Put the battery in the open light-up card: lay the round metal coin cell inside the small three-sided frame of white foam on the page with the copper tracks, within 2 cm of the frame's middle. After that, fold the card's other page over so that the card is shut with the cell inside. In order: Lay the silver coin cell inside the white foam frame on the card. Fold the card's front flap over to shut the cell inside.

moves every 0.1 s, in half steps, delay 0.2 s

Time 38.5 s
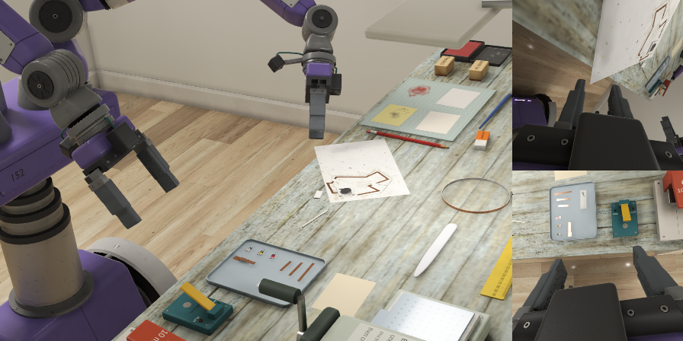C529 R445651503551582475454502411094e362560545 L512678605489570429503429430034e460600675

R450488467
hold
hold
R502502500500500502500
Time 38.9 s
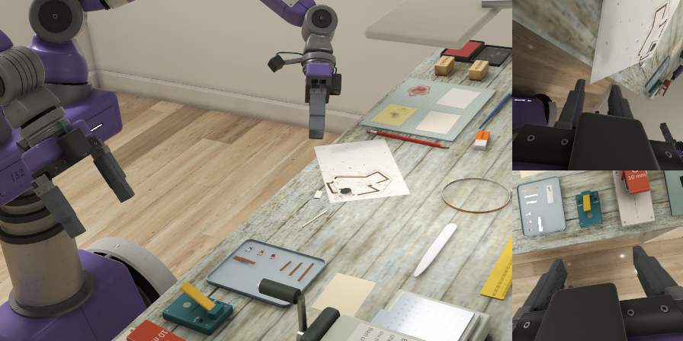C529 R431648494545585472446500416094e352558545 L512678605489570429503429430034e460601675

hold
hold
L497512487500498500500
L493524474
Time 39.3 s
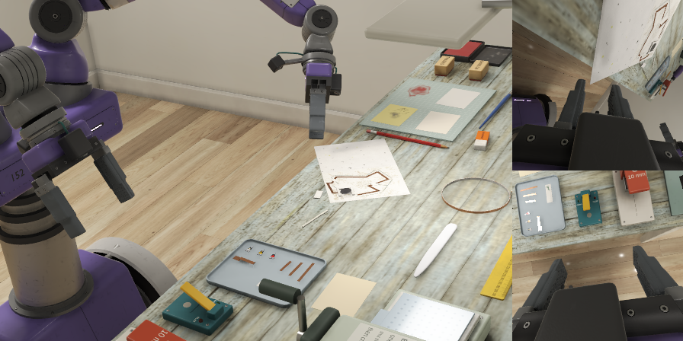C529 R432648494544585472446500416094e353558545 L512678605489570429503429430034e460600675

L492530470500496500500
L494526472
L496506481
L498486489
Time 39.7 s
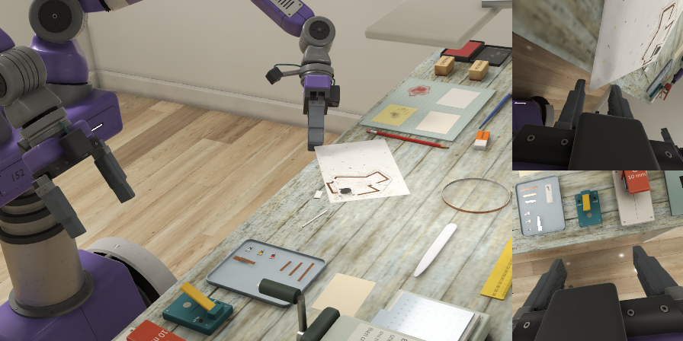C529 R432648494544585472446500416094e353558545 L511683600490570429505429430034e461602673

L502468492502498498500
L502458492505496495500
L502452488510490490500
L504452482515484485500
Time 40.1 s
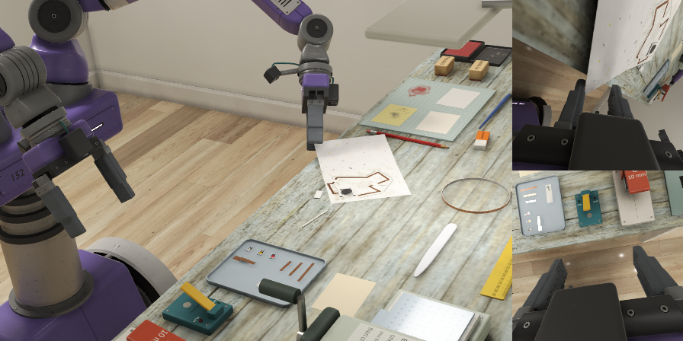C529 R432648494544585472446500416094e353558545 L511679597492571430505430429034e461600672

L505456477518482481500
L505462475519484479500
L505468475523484480500
L503474474526486481500
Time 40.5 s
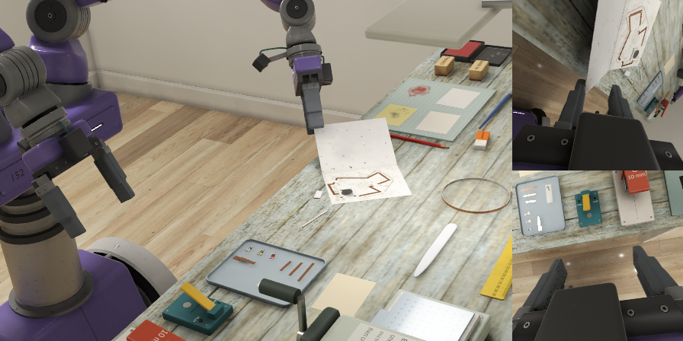C529 R432648494544585472446500416094e353558545 L512669593509579439505438422034e455586667

L504480470526488481500
L506486473526488481500
L507492475528490481500
L507494477530492482500
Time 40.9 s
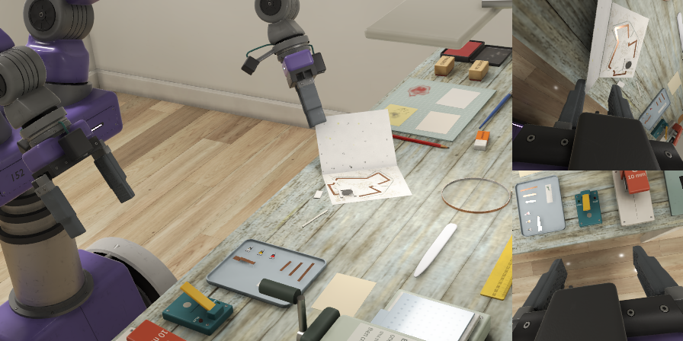C529 R432648494544585472446500416094e353558545 L513664587526586456506453412034e447575653

L506496479530494482500
L506498481530494482500
L506498483530494484500
L506498481530496484500
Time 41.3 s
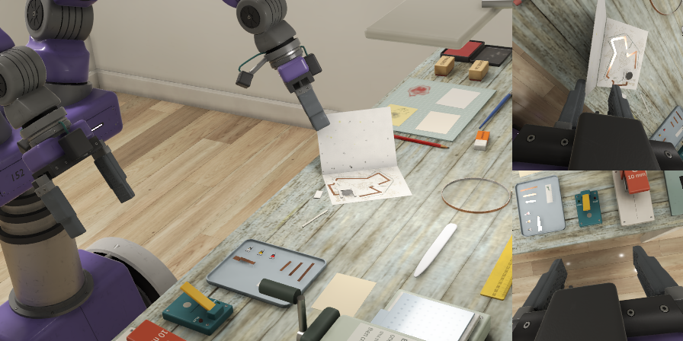C529 R432648494544585472446500416094e353558545 L515662582541589478506473404034e438571633

L506500481532498482500
L504500482530498484500
L502498488519498490500
hold
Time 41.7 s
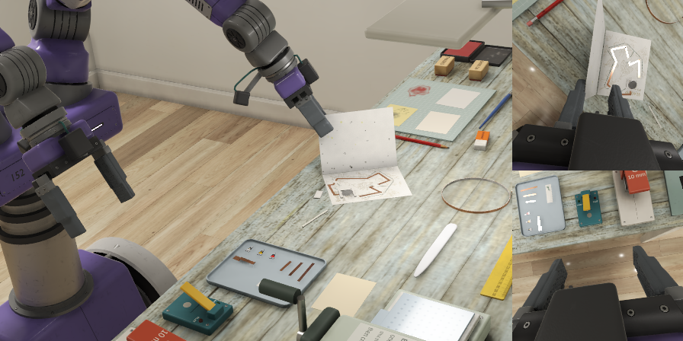C529 R432648494544585472446500416094e353558545 L516661578552585499506495400034e430576616

hold
hold
L502502492
L501502486500498500466
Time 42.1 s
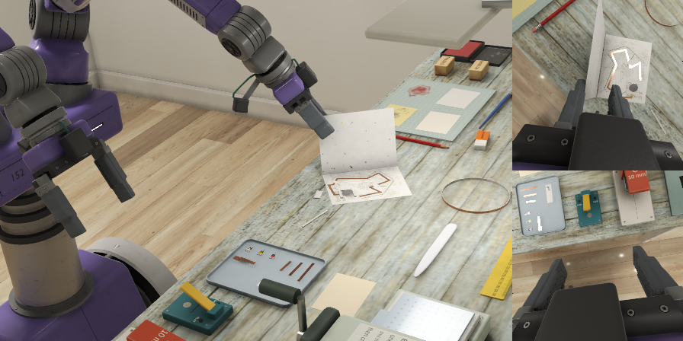C529 R432648494544585472446500416094e353558545 L516661577555584504507500400034e427579610

hold
hold
hold
hold
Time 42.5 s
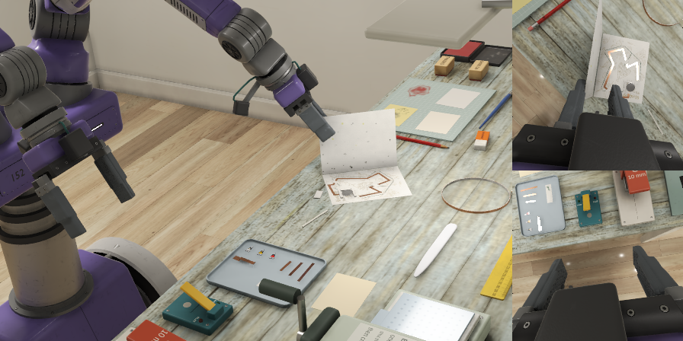C529 R432648494544585472446500416094e353558545 L516661575555584505508500400030e427580609

hold
hold
L502498498500502500500
L502498498500506500500
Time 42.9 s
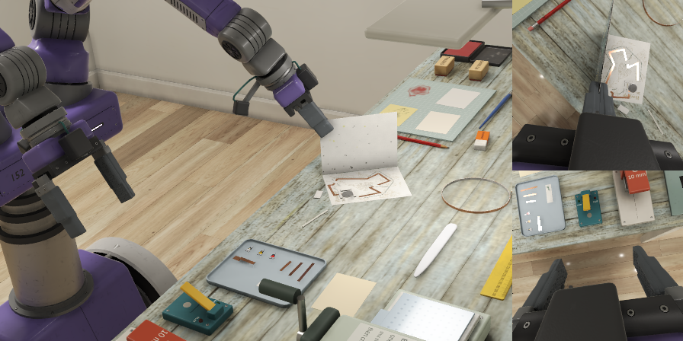C529 R432648494544585472446500416094e353558545 L516661575555584505508500400000e427580609

L505498497500510500500
L507498495500516500500
L507500495498520500500
L509500498500520500500
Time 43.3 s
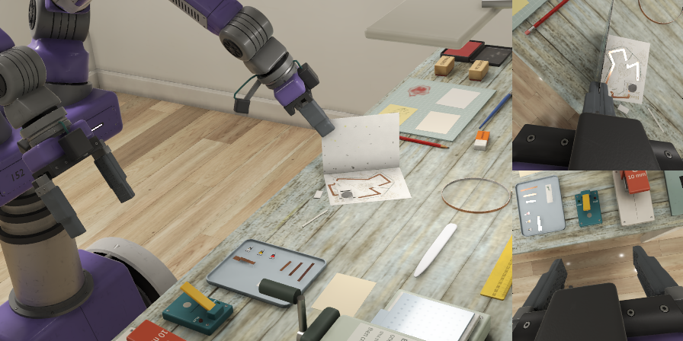C529 R432648494544585472446500416094e353558545 L517661575555584501502500400000e428580610

L509500494500520500500
L511498494500520500500
L509500496500522500500
L509500496500522500500
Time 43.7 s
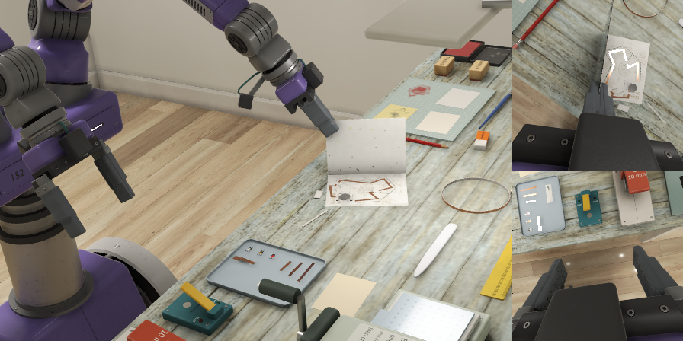C529 R432648494544585472446500416094e353558545 L519661574554584493486500401000e431578615

L509500496500518500500
L509500496498514500500
L505500497498510500500
L504500499500506500500
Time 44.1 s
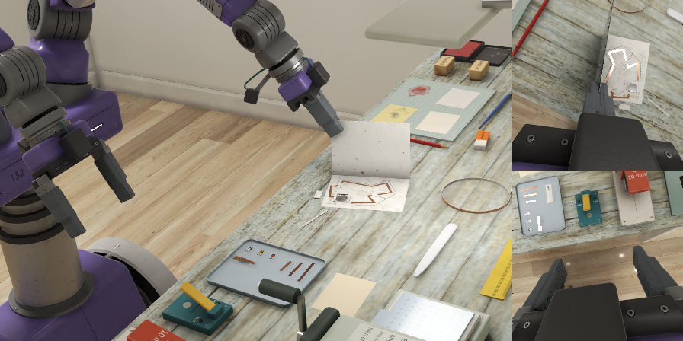C529 R432648494544585472446500416094e353558545 L521661573553584485472500404000e435578620

hold
L500502500
hold
hold
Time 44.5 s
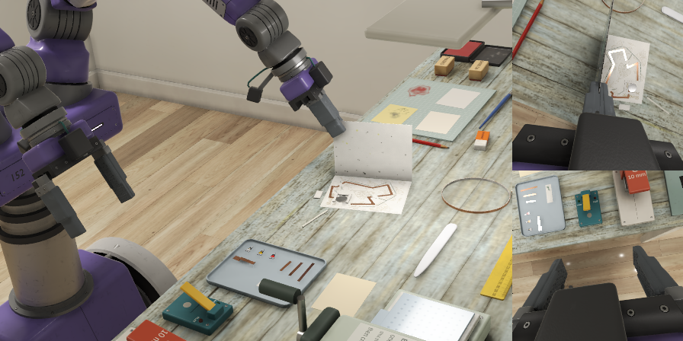C529 R432648494544585472446500416094e353558545 L522661572552584482468500405000e437578622

L500500500500500500534
hold
hold
hold
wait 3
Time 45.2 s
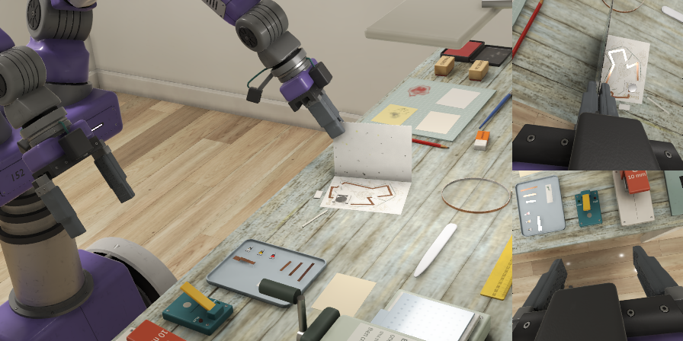C529 R432648494544585472446500416094e353558545 L522661572552584482468500405013e437578622

hold
L500500500500500498500
L498500491509500488500
L495500483517502477500
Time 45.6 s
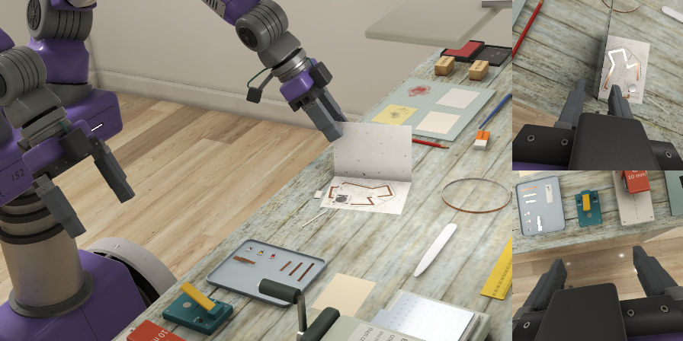C529 R432648494544585472446500416094e353558545 L522661572552583482468500405034e437578622

L493498476518504473500
L494498478518504473500
L492498478518502473500
L491500476518504473500
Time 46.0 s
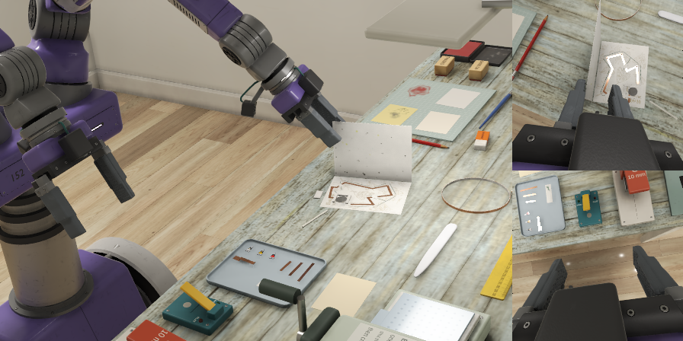C529 R432648494544585472446500416094e353558545 L521661569565575490467516407034e429580611

L488506471519506475500
L484512468519504477500e452552447
L483522464513502484500e471548463
L485532464508500493500e485546474
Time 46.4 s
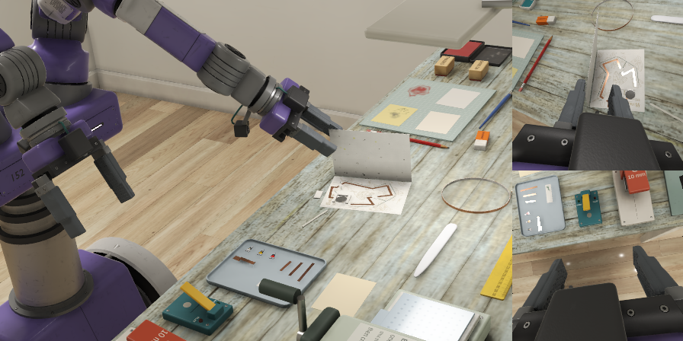C529 R432648494544585472446500416094e353558545 L519662563578563498469535412034e416588597

L488536469504500499500
L491534474
L494534480
L495532485
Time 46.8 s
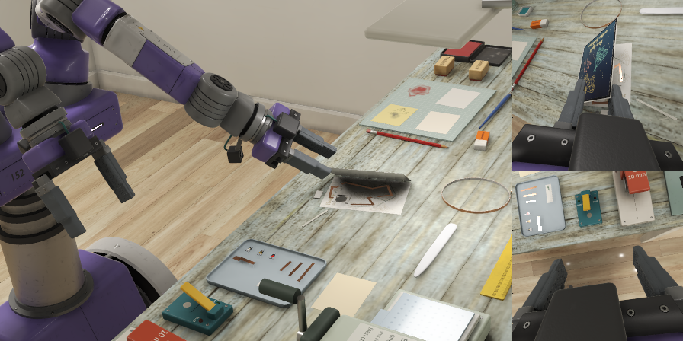C529 R432648494544585472446500416094e353558545 L516668556581558501471542414034e412598591

L496530489
L496526489
L495514487
L492502480
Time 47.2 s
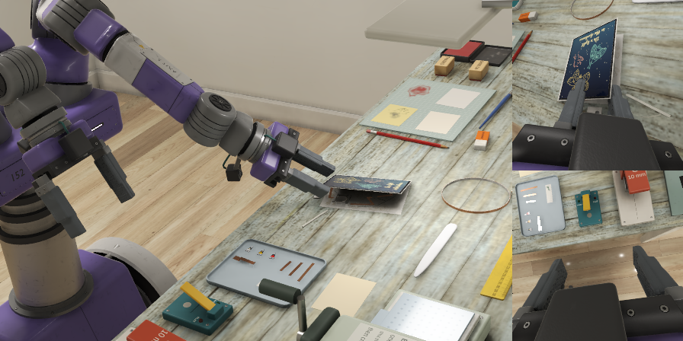C529 R432648494544585472446500416094e353558545 L515675552581559501471542414034e412604589

L491498476
L492498478
L497500487
hold
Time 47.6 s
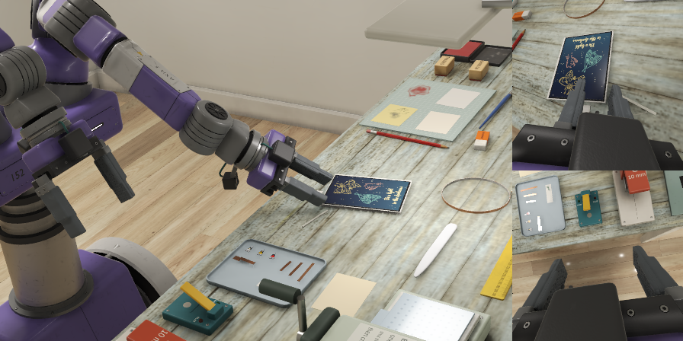C529 R432648494544585472446500416094e353558545 L513676548581559501470542414034e413607588

hold
L493470496500500498540
L485436495500500498540
L466418495500500500540
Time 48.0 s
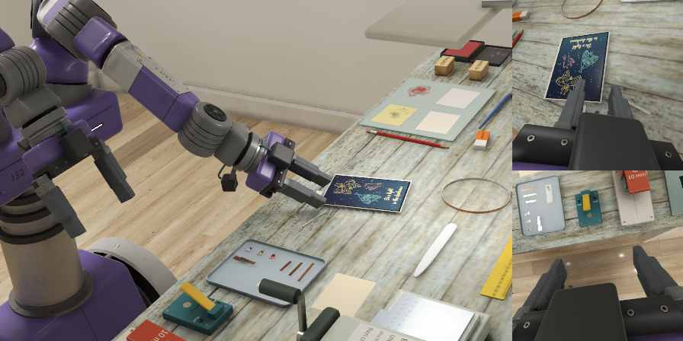C529 R432648494544585472446500416094e353558545 L513676547581559501471542414034e413608588

L453416502502500502540
L444412503502500500540
L446418503500500500537
L467450503
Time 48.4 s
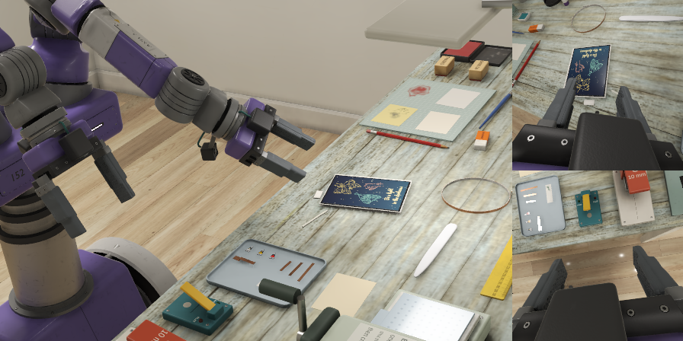C529 R432648494544585472446500416094e353558545 L504657546581558501470542414064e406595590

L491484502
hold
hold
hold
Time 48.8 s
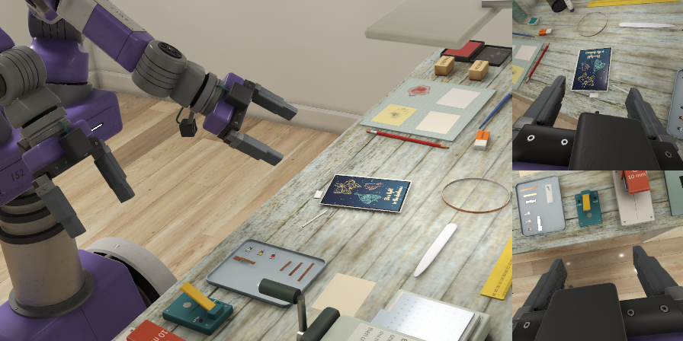C529 R432648494544585472446500416094e353558545 L499648547581558500470542414092e399585592

hold
hold
hold
hold
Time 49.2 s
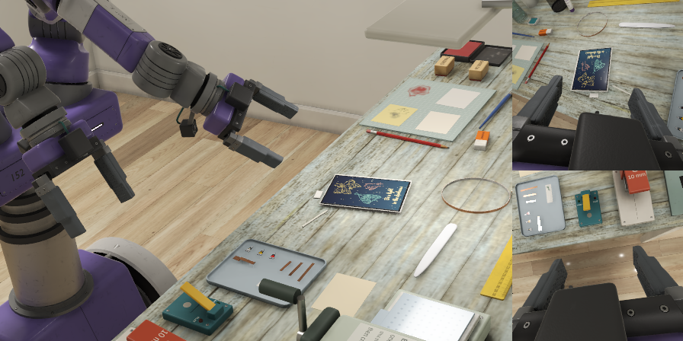C529 R432648494544585472446500416094e353558545 L499649547581558501470542414094e399585592

hold
hold
hold
hold
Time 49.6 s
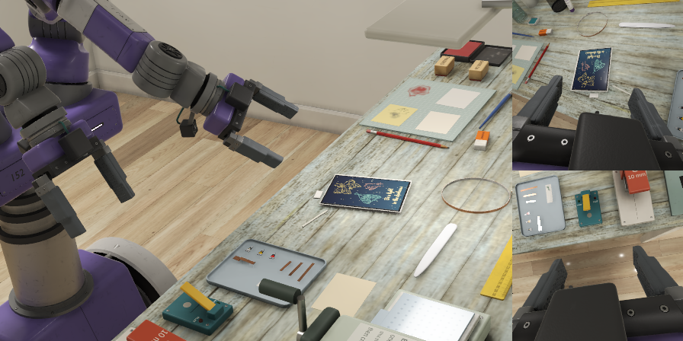C529 R432648494544585472446500416094e353558545 L499649547581558501470542414094e399585592

hold
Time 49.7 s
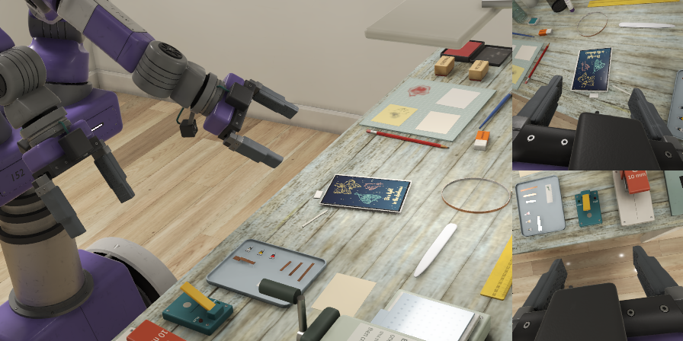C529 R432648494544585472446500416094e353558545 L499649547581558501470542414094e399585592

hold
hold
hold
hold
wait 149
done
